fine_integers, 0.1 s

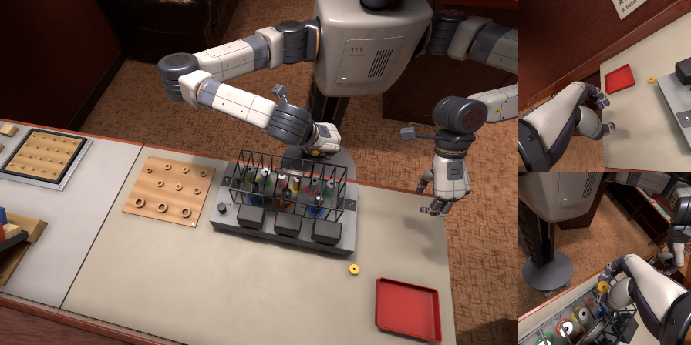R 385 -181 242, -11 -4 -99, -27 96 -1, 18, tips 15 29 124, 24 61 125, 6 64 125, -10 43 56, -22 42 50. L 534 74 209, 1 1 -100, -100 -2 -1, 36, tips 15 -21 125, 23 -72 126, 6 -72 125, -10 -40 66, -21 -39 60. Base. Camera 779 -325 854, -48 -2 -88, 4 100 -4
38508,-18149,24224,4054,-29976,354,1837,1538,2911,12432,2403,6124,12508,636,6371,12533,-1008,4317,5564,-2206,4202,5049,53367,7420,20932,-22323,21880,-22,3567,1458,-2146,12490,2350,-7189,12550,617,-7237,12535,-976,-4026,6578,-2113,-3903,5952,0,0,0

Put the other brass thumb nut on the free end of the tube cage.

36424,-23878,24226,-553,-30138,103,326,1626,3882,12147,2339,5764,12408,613,5789,12329,-1020,4344,5554,-2168,4203,5041,55977,4462,17832,-20229,23832,-44,3565,1474,-2140,12488,2347,-7195,12548,614,-7243,12531,-983,-4027,6535,-2091,-3896,5954,-8,5,-2
